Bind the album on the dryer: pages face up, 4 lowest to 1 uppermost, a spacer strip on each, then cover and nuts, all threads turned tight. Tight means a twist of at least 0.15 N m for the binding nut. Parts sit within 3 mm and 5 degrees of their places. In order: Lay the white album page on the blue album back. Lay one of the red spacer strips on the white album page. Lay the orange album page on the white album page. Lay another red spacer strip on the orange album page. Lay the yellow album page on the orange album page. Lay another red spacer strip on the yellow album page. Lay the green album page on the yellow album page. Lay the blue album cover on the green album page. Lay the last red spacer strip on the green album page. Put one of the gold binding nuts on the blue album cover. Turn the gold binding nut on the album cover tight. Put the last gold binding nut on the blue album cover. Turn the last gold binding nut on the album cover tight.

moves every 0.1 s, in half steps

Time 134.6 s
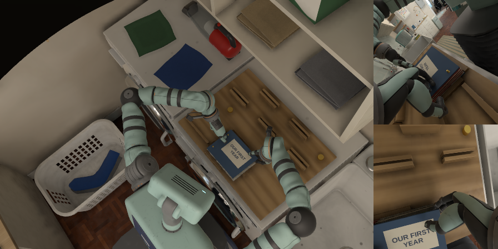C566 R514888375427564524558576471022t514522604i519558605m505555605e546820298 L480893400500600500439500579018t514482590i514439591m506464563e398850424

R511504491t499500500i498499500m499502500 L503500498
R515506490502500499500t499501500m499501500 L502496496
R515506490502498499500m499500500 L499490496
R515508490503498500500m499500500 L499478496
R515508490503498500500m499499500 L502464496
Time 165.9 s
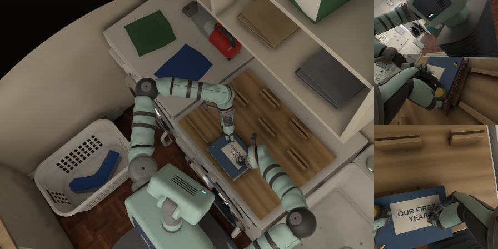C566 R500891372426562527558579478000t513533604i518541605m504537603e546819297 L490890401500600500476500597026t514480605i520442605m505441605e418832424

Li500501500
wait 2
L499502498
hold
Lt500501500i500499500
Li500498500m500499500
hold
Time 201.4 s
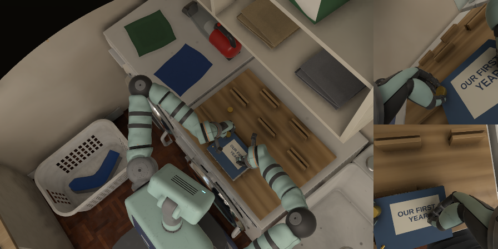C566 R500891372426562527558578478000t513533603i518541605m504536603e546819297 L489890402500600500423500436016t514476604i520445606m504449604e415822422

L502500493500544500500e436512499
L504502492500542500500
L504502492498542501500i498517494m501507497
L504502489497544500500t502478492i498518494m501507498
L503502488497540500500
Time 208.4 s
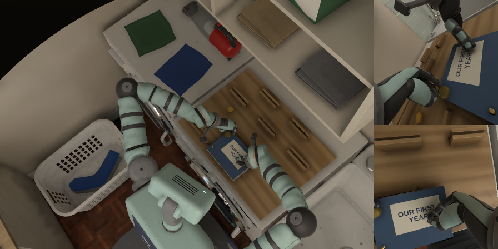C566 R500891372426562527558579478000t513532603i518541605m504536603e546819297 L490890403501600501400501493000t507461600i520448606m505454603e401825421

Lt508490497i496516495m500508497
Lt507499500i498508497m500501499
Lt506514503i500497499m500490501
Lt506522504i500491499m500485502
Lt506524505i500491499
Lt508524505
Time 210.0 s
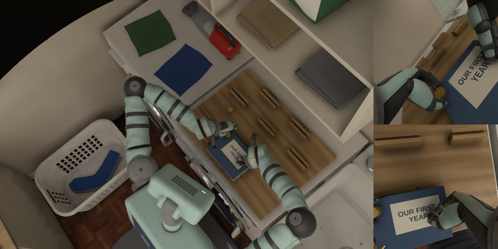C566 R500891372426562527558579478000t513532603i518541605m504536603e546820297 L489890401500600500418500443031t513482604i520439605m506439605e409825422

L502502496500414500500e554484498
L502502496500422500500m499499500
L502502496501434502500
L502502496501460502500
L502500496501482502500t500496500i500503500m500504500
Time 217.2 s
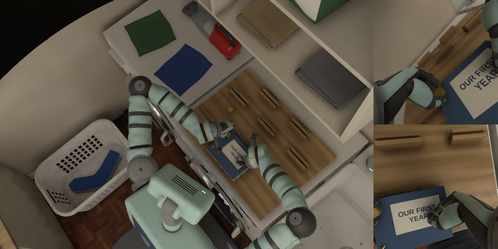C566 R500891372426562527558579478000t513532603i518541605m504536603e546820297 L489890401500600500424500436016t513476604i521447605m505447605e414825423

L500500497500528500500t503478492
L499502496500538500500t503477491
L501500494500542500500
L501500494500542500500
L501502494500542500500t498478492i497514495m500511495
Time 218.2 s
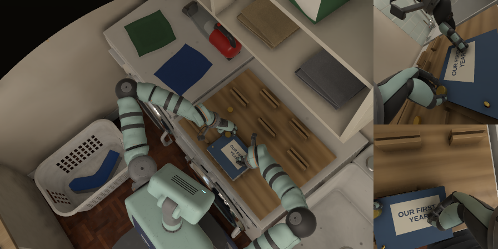C566 R500891372426562527558579478000t513532603i518541605m504536603e546819297 L489890402501600500400501506015t516476604i521445606m504451605e400827422

L501502489500544503500
L502502486500534503500t499480492i496517494m501507497
Lt506483494i496520493m500508497
Lt510487496i497516495m500507497
hold
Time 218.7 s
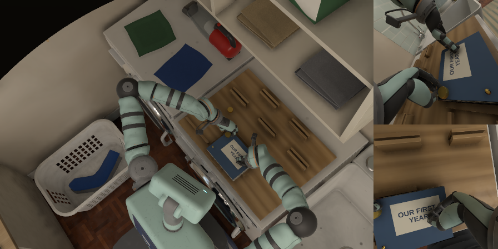C566 R500891372426562527558579478000t513532603i518541605m504535603e546819297 L490890402500600500403500524000t505460598i520448606m505454604e401826422

L498500494500500500500
hold
Lt508492497i497517494m499510495
hold
Li498517494
L498500494500500500500t508492497i498517494m499511494
hold
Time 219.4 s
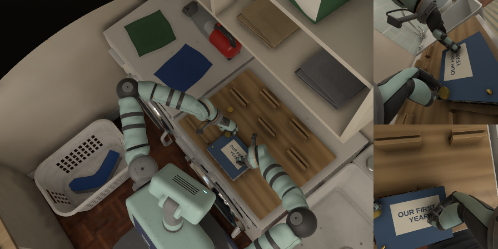C566 R500891372426562527558579478000t513532603i518541605m504535603e546820297 L491889402501600501403501524000t507458598i521449606m506454605e401826422

L498502494i496517494m498511495
hold
Lt506493496
Li498516494
Lt506495496i499514494m498509495
Lt505506501i500505497m499499498
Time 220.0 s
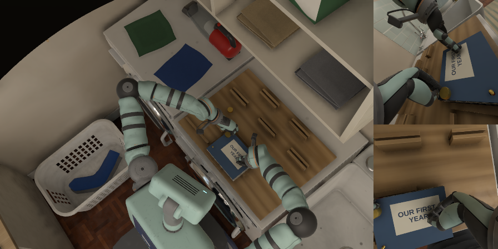C566 R500891372426562527558579478000t513532603i518541605m504535603e546820297 L491889403502600501403502524000t509458598i518451606m506454606e401826422

Lt504520504i502493499m500488501
Lt504525505i501487499m500483501
Lt505526505i501488499
Lt506520504i500492500m500493500
Lt502508502i500498500
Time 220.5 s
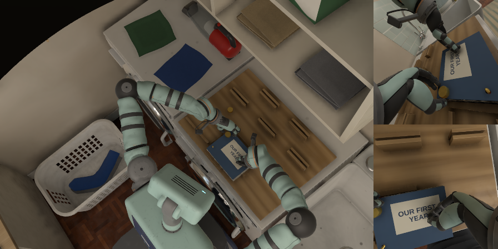C566 R500890372426562527558579479000t513532603i518541605m504536603e546820297 L490889402501600501403501524035t513485603i520438605m505438606e401826422

Lt500499501
Lt499495500m500501500
hold
L499502493500492503500t499497500m500501499
L496506488500478503500
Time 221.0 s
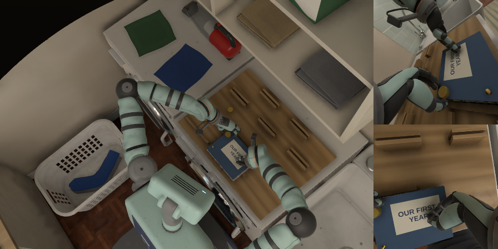C566 R500891372426562527558579478000t513532603i518541605m504536603e546820297 L490890402501600500402500521033t513483604i520438605m505438606e401826422

L493508485500456503500
L496504488500434503500
L501502492500420500500
L503502495499414498500
L503500495499414498500
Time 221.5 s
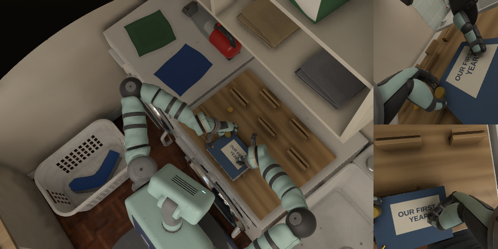C566 R500891372426562527558579479000t513532603i518541605m504536603e546820297 L489890401500600500408500461031t512482604i520439605m505439605e406825422

L502500496500414500500
L502502496501416502500e562482495
L502502496501422502500
L502500496500440500500
L501500494500466500500
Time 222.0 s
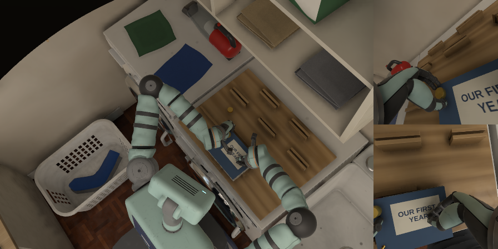C566 R500891372426562527558579479000t513532603i518541605m504536603e546820297 L489890401501600500456500410031t512482604i520439605m505439605e426820420

L501500494500484503500t500496500i500504500m500505500
hold
L502502496500500500500t500496500i500504500
Lt500496500i500504500m500505500
L500500497t500496500i500504500
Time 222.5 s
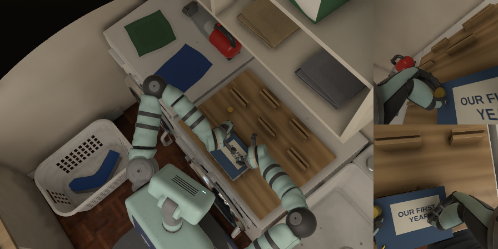C566 R500891372426562527558579478000t513532603i518541605m504536603e546820297 L489890401500600500462500407022t513479604i520443605m505444605e428819419

Lt500501500i500504500m500505500
Li500504500m500499500
Lt500495499i499501500m500502499
Lt501484496i499504498m500506497
Lt502481495i498507498m500509497
Li499508497m500508497
hold
L502500496500508500500
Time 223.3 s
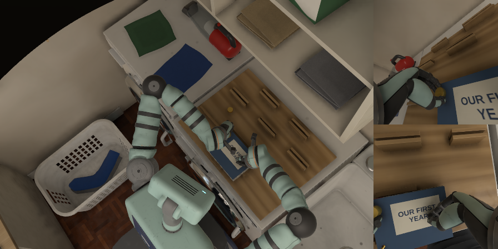C566 R500891372426562527558579478000t513532603i518541605m504536603e546820297 L489890401500600500462500407017t513477604i520447605m505447605e428819420

L502500496500524500500
L502502496500536500500
L502500496500542500500
L502500496500542500500t499481494i498508498m500508497
L503502495500542500500t498479493i498510497m500509496
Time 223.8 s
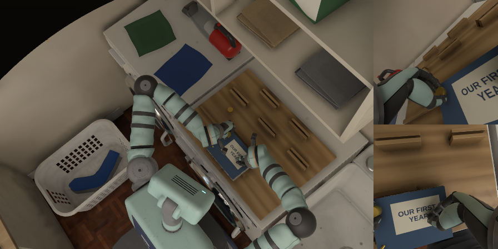C566 R500891372426562527558579478000t513532603i518541605m504536603e546820297 L489890401500600500435500424017t517477605i520446605m505448605e418823422

L502502493500542500500t497477491i498511496m500510495
L501500494500542500500t496477491i499512496
L502500496500542500500m499511495
L500502497500542500500t494478492i499511497m499512495
L500502497498542501500
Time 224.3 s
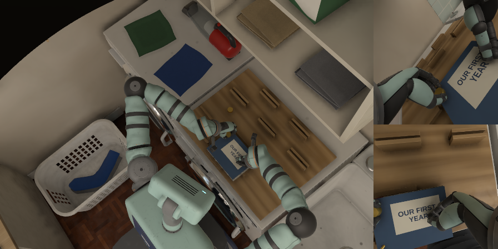C566 R500891372426562527558579479000t513532603i518541605m504536603e546820297 L490890401500600501410500455015t519475604i520447605m504447605e408826423

L502500499498542501500t492479492i498510497
L502500499499534498500
L500502500499518498500t489480492i498508497m500513494
L498502501
hold
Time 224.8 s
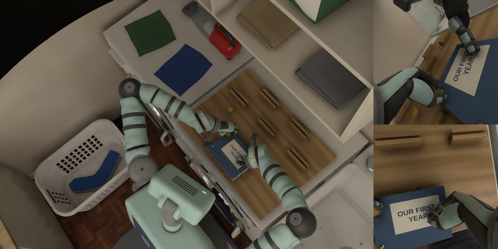C566 R500891372426562527558579479000t513532603i518541605m504536603e546820297 L490890400501600500402501478012t519473604i520449604m504447605e403826422

Lt488481492i499507497
L500500497500500500500
Lt487481492
hold
Li499505499
Lt494488496i500503499m501509496
Lt498497499i500501499m500502499
Lt500501500i500499500m500499500
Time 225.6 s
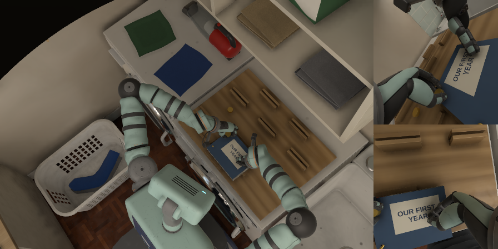C566 R500891372426562527558579479000t513532603i518541605m504536603e546820297 L490890400501600500402501478014t519474604i520449604m504445605e403826422

Lt499501500i500499500
L500502497t499502500i500499500m500498500
Lt498502500i500498500m500498500
Lt497506500i500494500m500494500
Lt495507500i499491501m501496500
hold
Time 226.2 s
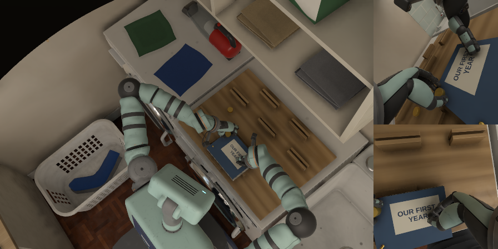C566 R500891372426562527558579478000t513532603i518541605m504536603e546820297 L490890401501600500402501478027t517480604i520442605m504440606e403826422

Lt497502500i500497500
hold
Lt499500500
L502500496501494502500t499500500
L500502497501478502500i500500501
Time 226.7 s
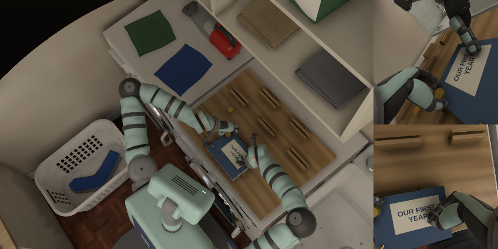C566 R500891372426562527558579478000t513532603i518541605m504536603e546820297 L490890401500600500403500474031t513483604i520439605m505439606e403826422

L499502498500458503500
L500502497498436501500
L502502496500422500500
L502502496500420500500
L502502496501432502500
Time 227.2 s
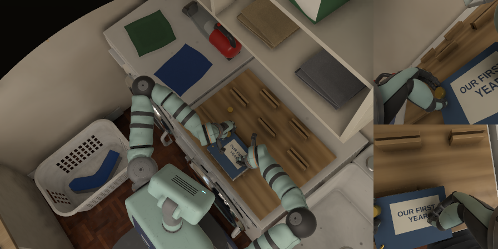C566 R500891372426562527558579479000t513532603i518541605m504536603e546820297 L489890401500600499437500422031t513483604i520439606m505439605e417825423

L502500496501460502500m501499500
L502502496501482502500t500496500i500505500m500504500
L500502497t500495500i500506500m500505500
Li500507500m500505500
L501502494500500500500t500496500i500507499m500506499
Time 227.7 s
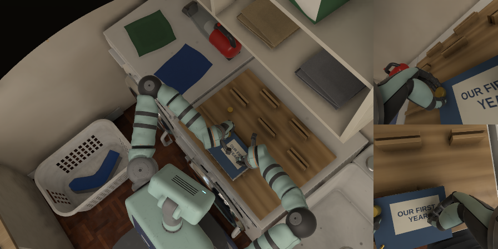C566 R500891372426562527558579478000t513532603i518541605m504536603e546820297 L489890401500600500448500414022t513479604i520445606m505444605e423823422

Lt499496500i500507499m500505499
Lt499500500i499503499m500501500
Lt501491497i498506498m500504498
Lt502482494i498510497m500508497
Lt503477491i498513495m499511495
Lt502478492
L502500496500504500500i498514495m499511495
L502500496500520500500e452510507
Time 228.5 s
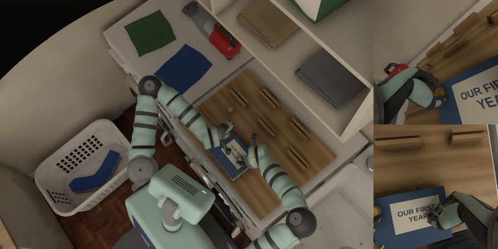C566 R500891372426562527558579478000t513532603i518541605m504536603e546820297 L489890401500600500447500415017t513476604i521447605m504447605e423823422

L502500496500536500500t502478492
L499500496500542500500
L501500494500542500500
L502500496500542500500
L502500496500542500500t497479492m501510496
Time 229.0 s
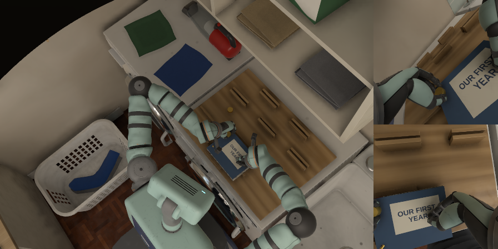C566 R500891372426562527558579478000t513532603i518541605m504536603e546819297 L490890401500600500420500440015t517475604i522448605m504447604e412826423

L502500496500542500500
L500502497498542501500
L500500497498542501500t493479492i497512496
L500500497499544498500
L500502497499542498500
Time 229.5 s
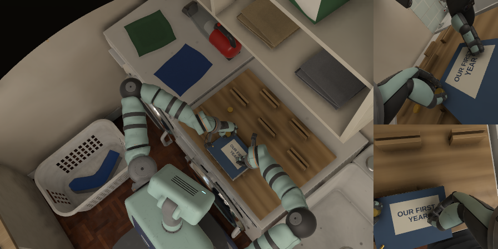C566 R500891372426562527558579479000t513532603i518541605m504536603e546819297 L490890401500600500403500477013t520474603i521450605m504447605e403827423

L498502501500536500500t490481493i498509497m501511495
L500500503500520500500
hold
Lt488481492
hold
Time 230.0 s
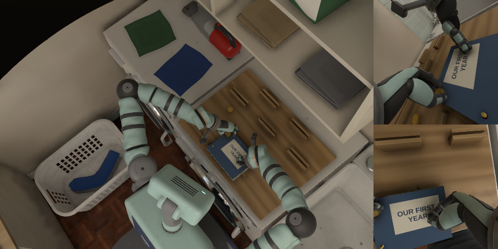C566 R500891372426562527558579479000t513532603i518541605m504536603e546819297 L490890401501600500400501493014t519474604i521449605m506446605e401827422

L500502497500500500500
hold
Lt489480491
hold
Li498506498
hold
Lt494482493i499505498
Lt495491497i500503499m499506498
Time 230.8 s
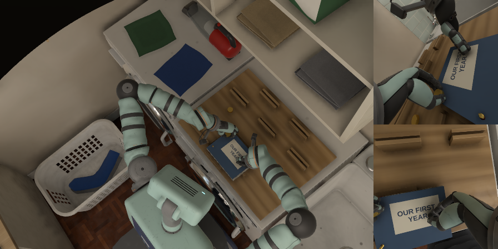C566 R500891372426562527558579479000t513532603i518541605m504536603e546820298 L490890400501600500400501493013t515474604i520452604m507445605e401828422

Lt500501500i500501500m500501500
Li500499500m500499500
Lt499501500i500498500m500498500
Lt499501500m500498500
Lt498502500i499498500m500497500
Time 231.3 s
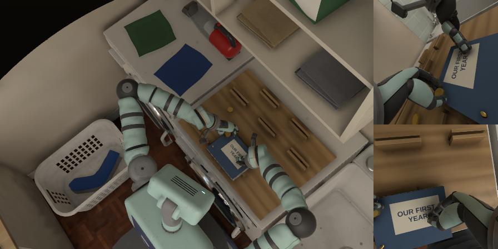C566 R500891372426562527558579478000t513532603i518541605m504536603e546819297 L490890401501600500400501493020t516478604i521448605m507443606e401828422

Lt497506500i499491500m500495500
Lt496507500i499490499m499497499
Lt497505500
Lt499501500i500497500m499500500
Li500500501
hold
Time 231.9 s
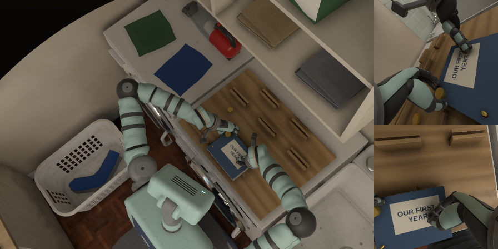C566 R500891372426562527558579478000t513532603i518541605m504536603e546819297 L490890401501600500400501493032t513483604i520438605m506439605e401827422

L502500496500490503500
L500502497500472503500
L500504497501450502500
L502502496500430500500
L502502496500418500500
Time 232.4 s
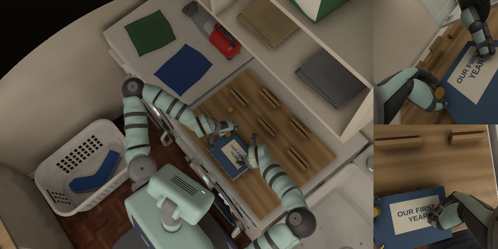C566 R500891372426562527558579478000t513532603i518541605m504536603e546819297 L489890401500600500413500451032t513483604i520439605m505439605e406827423

L502502496500414500500
Re489508521 L502502496500416500500e559486497
L502502496501424502500
L502500496501444502500
L502500496500470500500i500501500m500501500
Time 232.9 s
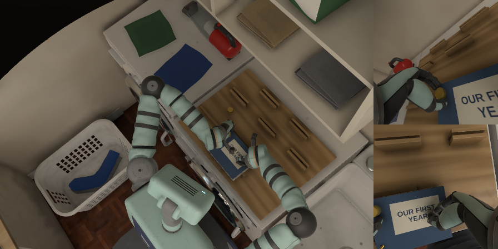C566 R500891372426562527558579478000t513532603i518541605m504536603e546819297 L490890401500600500460500409031t513483604i520439605m505439605e426823421

L499502496500488500500t500496501i500506500m500505500
hold
Lt500496500i500506500m500505500
Lt500494500i500506500m500505500
Lt500494500i500506500m500505500
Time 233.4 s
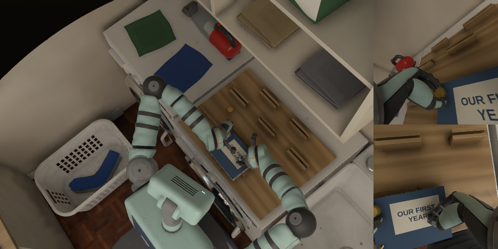C566 R500891372426562527558579478000t513532603i518541605m504536603e546819297 L489890401500600500462500407021t513479605i521446606m505446606e427822421

Lt500494500i499501500m500505500
Lt500494498i499504498m500503498
Lt501485495i498509497m500507497
Lt502477491i498514495m499511494
Lt502475491m499511495
Li498514495m499511495
Lt503476491
L502500496500510500500
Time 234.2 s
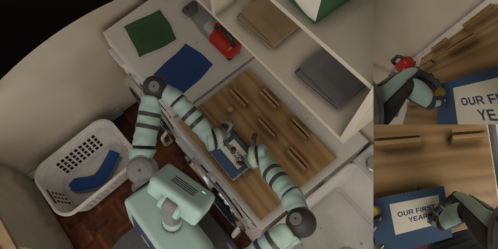C566 R500891372426562527558579478000t513532603i518541605m504536603e546819297 L489890401500600500462500407016t513477604i521448605m505448605e427822421

L502500496500528500500m500511495
L502500496500540500500
L502500496500542500500
L502500496500542500500
L502500496500542500500
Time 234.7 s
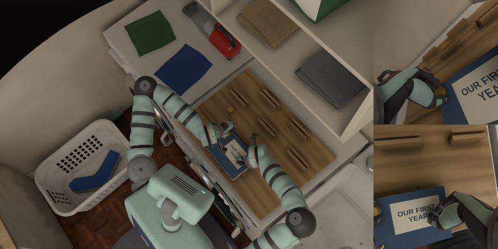C566 R500891372426562527558579478000t513533603i518541605m504536603e546819297 L489890402500600500433500425016t517477604i522448605m505449605e417826423

L502502493498542501500t496476491
L502500493498542501500
L502500493500542500500
L502502493500544500500t492476491m500508496
L502502493500544500500
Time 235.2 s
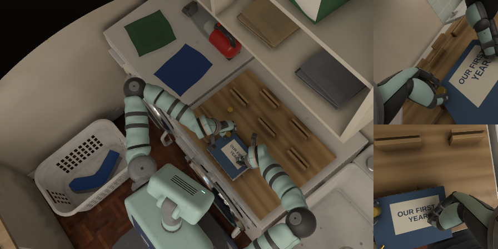C566 R500891372426562527558579478000t513533603i518541605m504536603e546819297 L489890402500600501410500457015t520476604i522447606m504450604e407828423

L502500493498542501500
L502500493498532501500t490477491
hold
hold
L504502492500502500500t503479492i496516494
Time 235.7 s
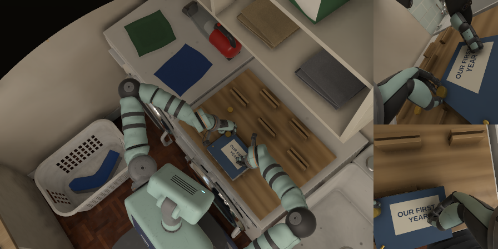C566 R500891372426562527558578478000t513533603i518541605m504536603e546819297 L490890402500600500403500477008t503470602i522448605m504452603e403828423

Lt510483495i495517494m501507498
L501500494500500500500t512488496i496514495m500506497
Lm500508497
Lt510490497i498514495
L497504492
